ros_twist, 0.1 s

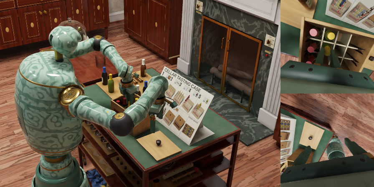R 420 -382 1040, 0 0 -100, -72 -70 0, 110. L 463 18 917, 12 3 -99, 23 -97 0, 20. Base. Camera -286 -1653 2072, 38 77 -51, 90 -44 0

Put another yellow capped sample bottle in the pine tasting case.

right_twist: {linear: {x: 0.000, y: 0.000, z: 0.000}, angular: {x: 0.00, y: 0.00, z: 0.00}}
right_gripper: {position: 0.110}
left_twist: {linear: {x: 0.004, y: -0.003, z: 0.010}, angular: {x: -0.02, y: -0.03, z: 0.00}}
left_gripper: {position: 0.033}
cmd_vel: {linear: {x: 0.000, y: 0.000}, angular: {z: 0.00}}
